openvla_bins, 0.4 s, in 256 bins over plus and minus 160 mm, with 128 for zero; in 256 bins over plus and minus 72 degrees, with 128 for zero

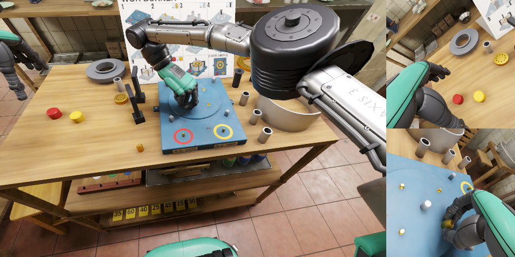R -27 -81 535, -4 63 78, 90 35 -24, 11, tips 14 34 124, 24 60 125, 6 59 124, -10 43 56, -22 42 51. L -380 -118 392, -2 63 78, 18 77 -61, 96, tips 15 12 123, 21 -106 124, 4 -106 125, -13 -107 122, -28 -104 102. Base. Head -10 42. Camera 421, 3 -62 -78

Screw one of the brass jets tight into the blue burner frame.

129 129 129 129 113 110 48 127 122 129 128 132 128 128 132 128 128 128 128 128 128 128 128 128 128 128 128 128 255 128 128 128 128 128 128 128 128 128 128 128 128 128 128 128 128 128 128 128 128
